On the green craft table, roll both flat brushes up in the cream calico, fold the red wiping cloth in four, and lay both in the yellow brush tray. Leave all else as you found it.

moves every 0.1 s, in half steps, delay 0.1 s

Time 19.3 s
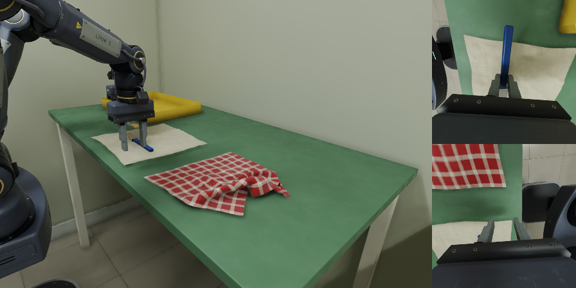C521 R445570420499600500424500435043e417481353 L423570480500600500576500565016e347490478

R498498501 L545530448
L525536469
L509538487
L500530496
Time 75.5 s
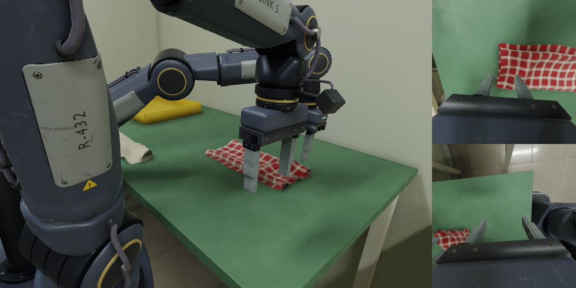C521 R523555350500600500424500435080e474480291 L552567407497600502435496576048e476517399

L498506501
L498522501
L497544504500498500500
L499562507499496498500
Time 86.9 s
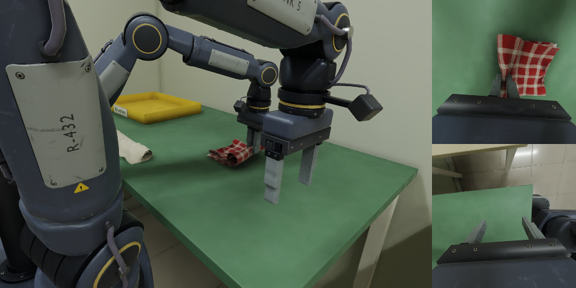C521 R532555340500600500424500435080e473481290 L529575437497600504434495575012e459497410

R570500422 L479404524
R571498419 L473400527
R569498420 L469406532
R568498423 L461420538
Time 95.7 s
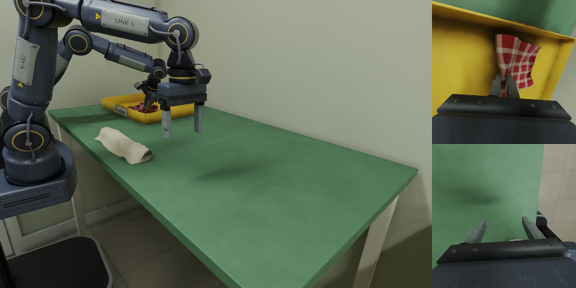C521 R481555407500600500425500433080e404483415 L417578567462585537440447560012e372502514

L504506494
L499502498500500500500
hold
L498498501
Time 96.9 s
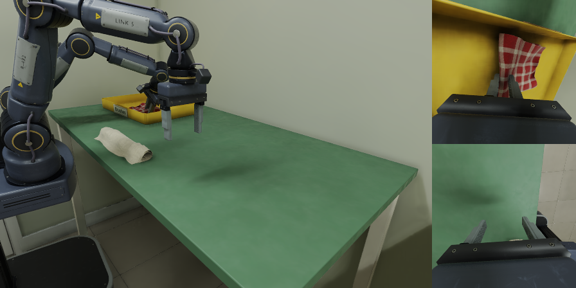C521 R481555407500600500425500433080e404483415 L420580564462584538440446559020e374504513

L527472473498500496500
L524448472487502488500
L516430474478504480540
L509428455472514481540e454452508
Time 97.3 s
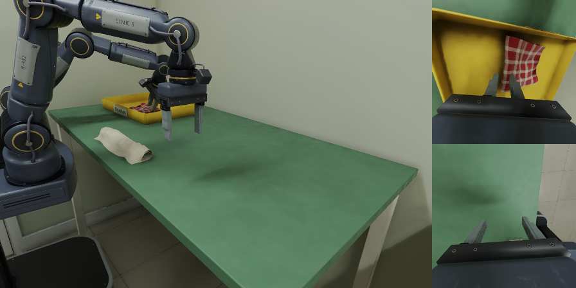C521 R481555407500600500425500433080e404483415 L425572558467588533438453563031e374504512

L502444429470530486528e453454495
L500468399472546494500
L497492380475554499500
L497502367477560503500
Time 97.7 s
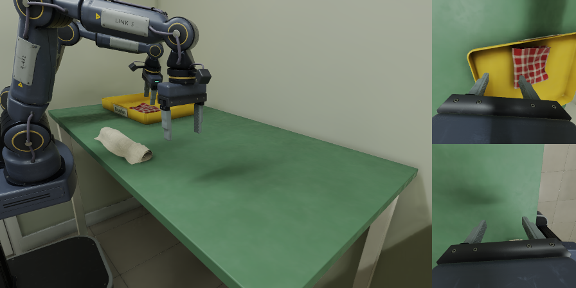C521 R481555407500600500425500434080e404483415 L426563541480596520454473584066e364494512

L497502371479560502500
L497502371480562501500
L495502368482564500500
L496502369483562497500
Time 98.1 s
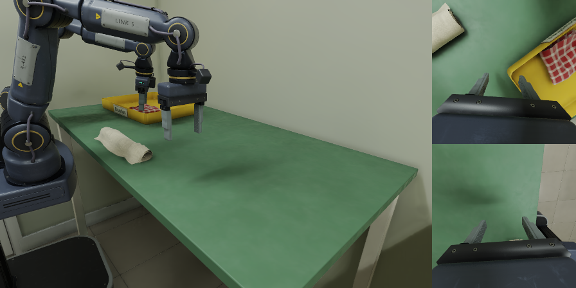C521 R481555407500600500425500433080e404483415 L426563514487598514496486599066e358489507

L497502367483562497500
L498502373485562497500
L495504368486564494500
L496502374487560493500
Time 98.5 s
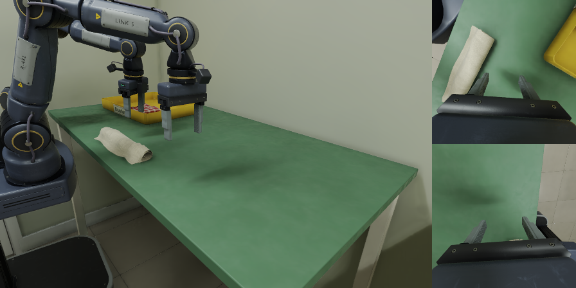C521 R481555407500600500425500433080e404483415 L426564486494600507542496591066e356488502

L497500380487558493500
L497500407490544494500
L496500435494532496500
L498500470496516497500e503504483
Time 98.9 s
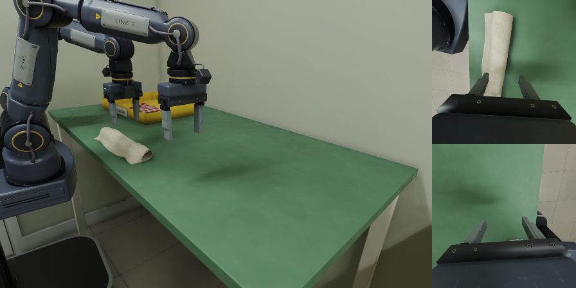C521 R481555407500600500425500433080e404483415 L426565463499600501572500569066e357489496

Le499502489
hold
hold
hold
hold
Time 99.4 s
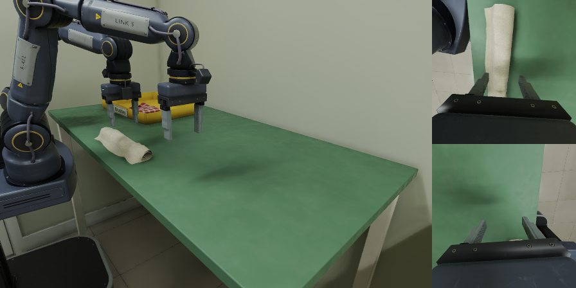C521 R481555407500600500425500433080e404483415 L426565460500600500575500566066e357490494

L496498502
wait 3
L496512500
L495530498
L494554496
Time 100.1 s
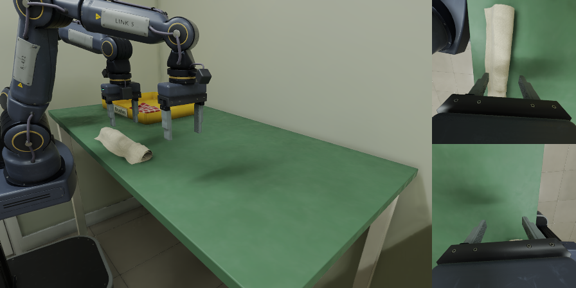C521 R481555407500600500425500433080e404483415 L426566460500600500575500566066e357490494

L493568495500500500490
L491568496
L492554497
L496536500
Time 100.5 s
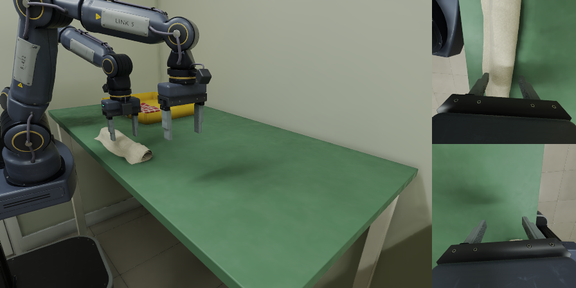C521 R481555407500600500425500433080e404483415 L425579460500600500575500566066e359492493

L497520499
hold
L497500499
L498498501500500500462
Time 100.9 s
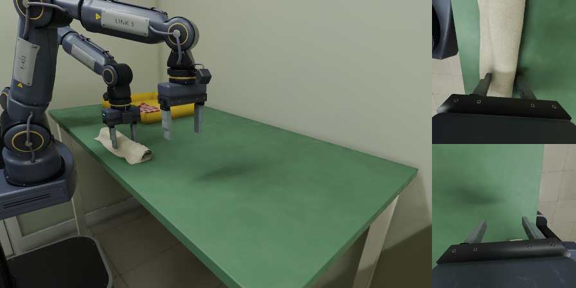C521 R481555407500600500425500433080e404483415 L424584459500600500575500566056e361493492

hold
hold
hold
hold
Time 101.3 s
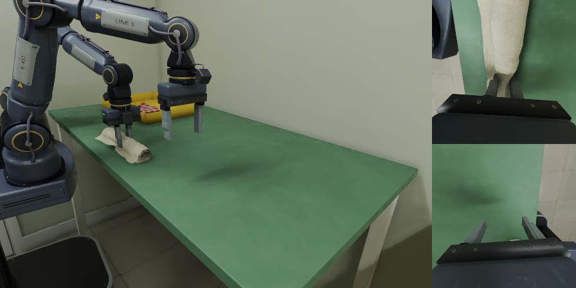C521 R481555407500600500425500433080e404483415 L424584459500600500575500566021e361493492

hold
hold
L497484499
L497464499
L497438499
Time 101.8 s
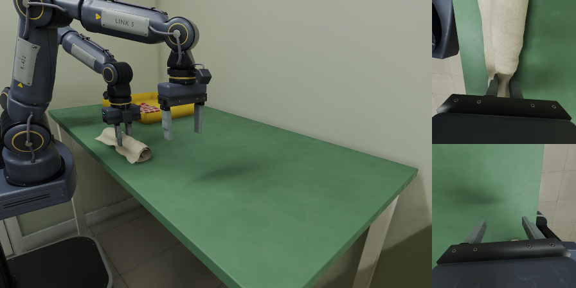C521 R481555407500600500425500433080e404483415 L425582459500600500575500566021e361493492

L497422504502498499500
L498424523
L499440547503498496500
L502466578504500495500
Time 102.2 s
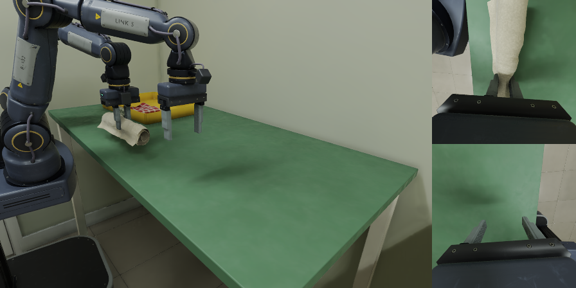C521 R481555407500600500425500433080e404483415 L425567462500600501574499567021e356489495

L502484600504500495500
L502494614504498495500
L502494614506498495500
L502494614506498495500
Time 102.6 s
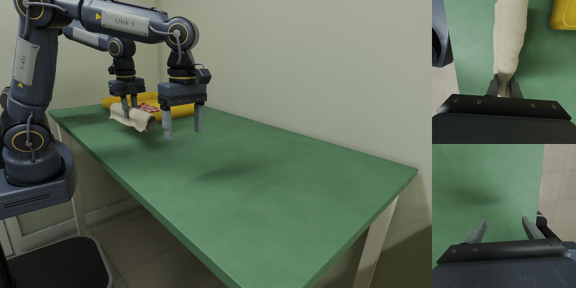C521 R481555407500600500425500433080e404483415 L426564484504600504574494567021e352486504

L504494613506498495500
L504494613506498495500
L501496612506498495500e485494532
L502494614505498493500
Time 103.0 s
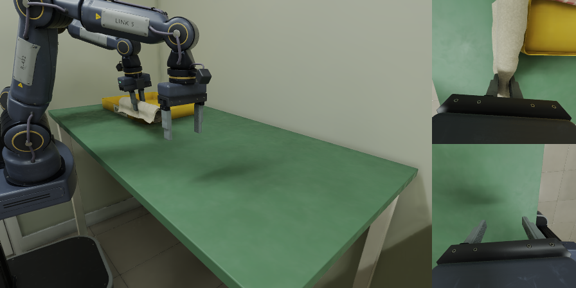C521 R481555407500600500425500433080e404483415 L427563507508599508572489568021e348484514

L503494615507500492500
L504494613508500494500
L502494614506498495500
L503494611506498495500
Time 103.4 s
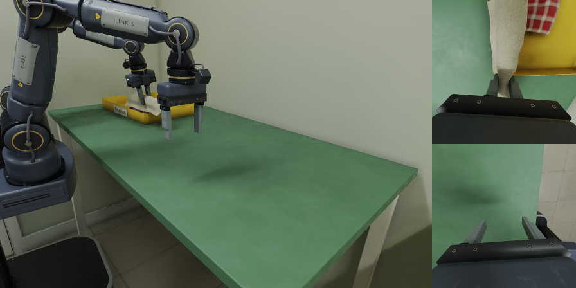C521 R481555407500600500425500433080e404483415 L428563531512598513571482568021e345483521

L502494614505498493500
L503494615505498493500
L504494613506498495500
L504494613506498495500
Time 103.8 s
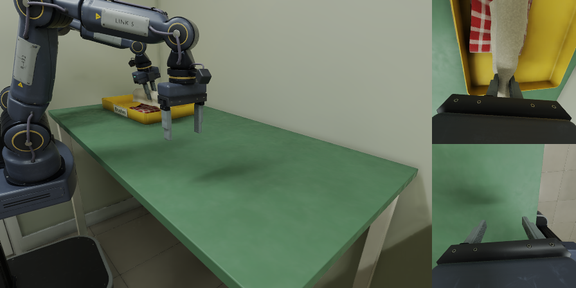C521 R481555407500600500425500433080e404483415 L429562555516597517570477568021e345485529

L503496615505498493500
L503494611505500493500
L502494614508500494500
L503494611506498495500
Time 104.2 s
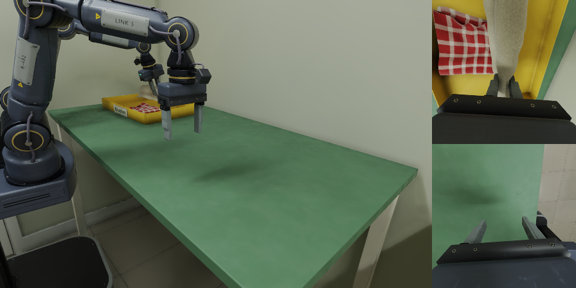C521 R481555407500600500425500433080e404483415 L430561580520596521568471567021e346489537

L504494604505498493500
L502496582
L499496559504500495500
L498496528
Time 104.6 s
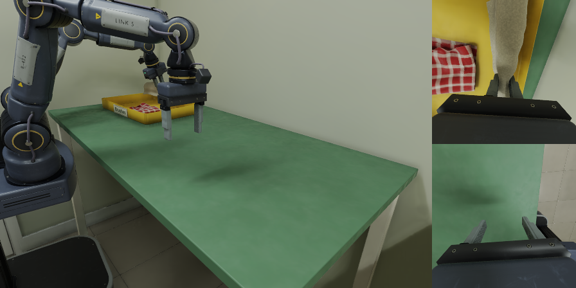C521 R481555407500600500425500433080e404483415 L431560599523594524566467567021e350495545

hold
L499498498
hold
hold
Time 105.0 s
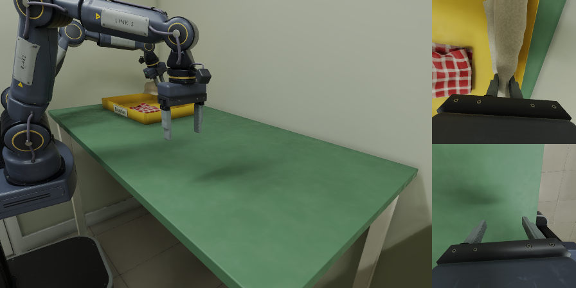C521 R481555407500600500425500433080e404483415 L431560602524594525566466567021e350496547

hold
hold
hold
L499498498
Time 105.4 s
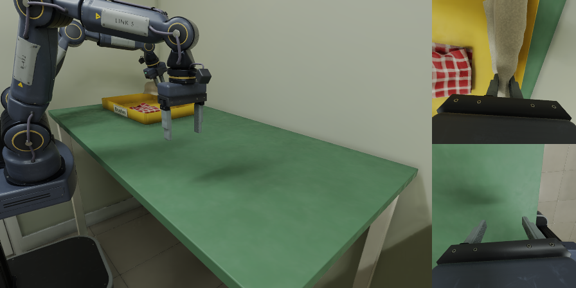C521 R481555407500600500425500433080e404483415 L431560601524594525566466567021e350496547

hold
hold
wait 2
L497510499
L498524501
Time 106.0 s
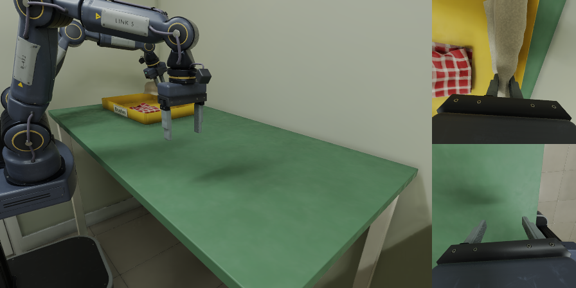C521 R481555407500600500425500433080e404483415 L431560601524594525566465567021e350496547

L500544504
L501556506
L501562506
L503558505
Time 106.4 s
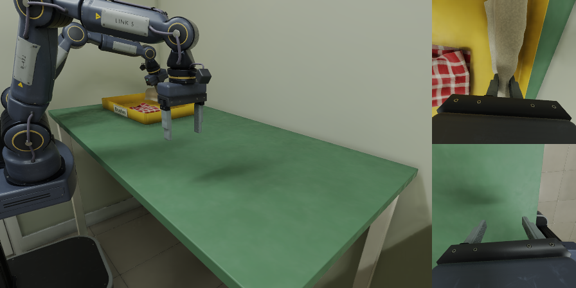C521 R481555407500600500425500433080e404483415 L432570602524594525566466567021e352497548

L501546502e517514503
L498534501
L497518499
L498510501
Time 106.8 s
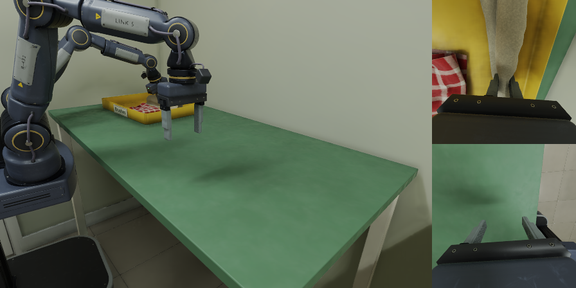C521 R481555407500600500425500433080e404483415 L432580603524594525566466567021e354500549

hold
L497502499
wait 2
L497500499498500501520
hold
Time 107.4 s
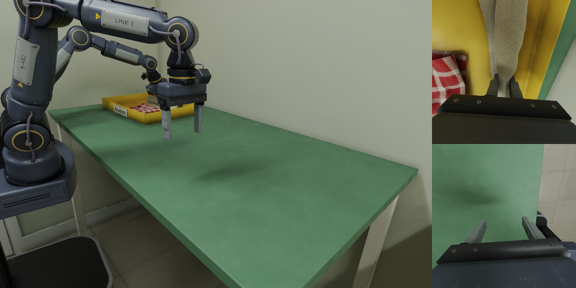C521 R481555407500600500425500433080e404483415 L432580603524594525566465567020e355500549

hold
hold
hold
hold
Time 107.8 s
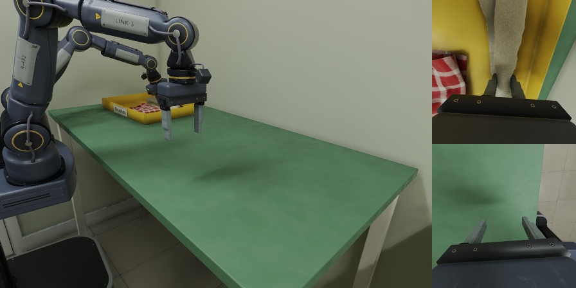C521 R481555407500600500425500433080e404483415 L432580603524594524566466567034e355501549

L497496499
L494486496
L492470493
L487448488
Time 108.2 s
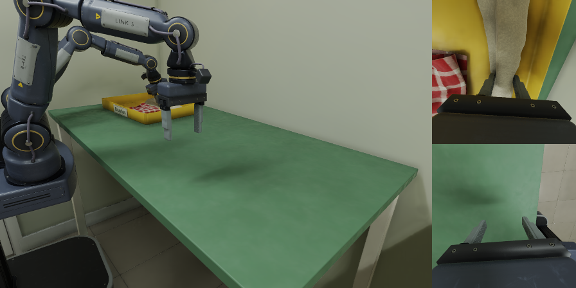C521 R481555407500600500425500433080e404483415 L432580603524594524566466567040e354500549

L481432480500500500540
L471424465498500501500
L459424451496500505500
L450424433492500506500
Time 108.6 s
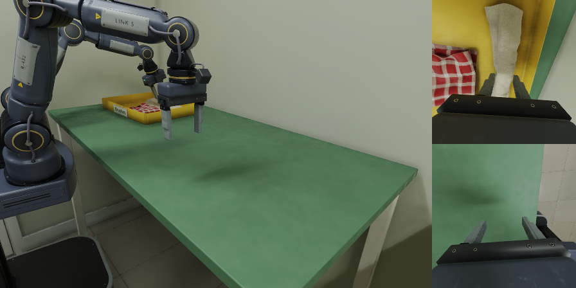C521 R481555407500600500425500433080e404483415 L428567598524594524566466567040e348494545

L440426418490500507500
L434426410491500509500
L434426410491500509500
L437426411491500509500
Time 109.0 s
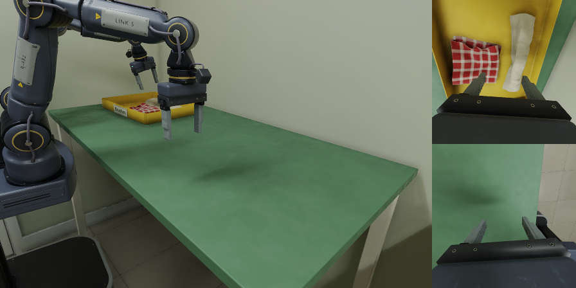C521 R481555407500600500425500433080e404483415 L417551582519596519568473569080e335484538

L438430415491500509500
L450446433493500508500
L464464456495500507500
L482482478
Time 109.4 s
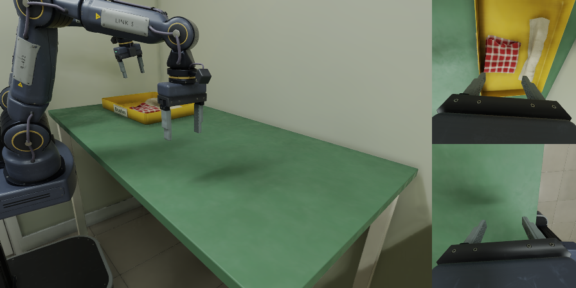C521 R481555407500600500425500433080e404483415 L405537565514598513569481570080e322479533

L494494492498500501500
hold
hold
hold
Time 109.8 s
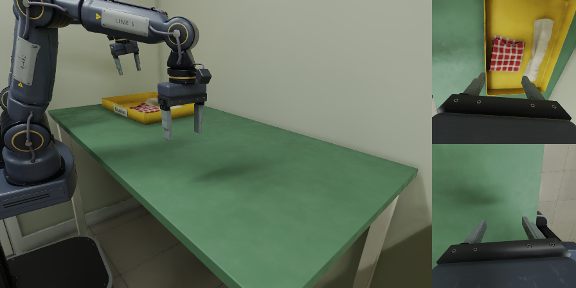C521 R481555407500600500425500433080e404483415 L403535562512599512569483570080e321479532

hold
hold
hold
hold
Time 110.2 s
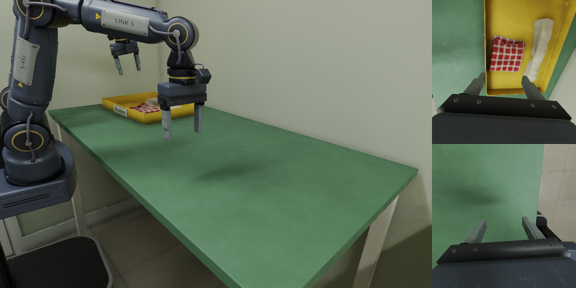C521 R481555407500600500425500433080e404483415 L403535562512599512569483570080e321479532

hold
hold
hold
hold
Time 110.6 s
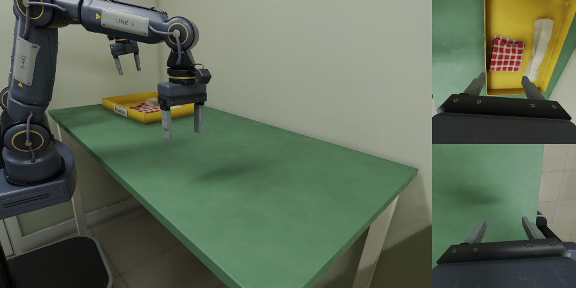C521 R481555407500600500425500433080e404483415 L403535562512599512569483570080e321479532

done
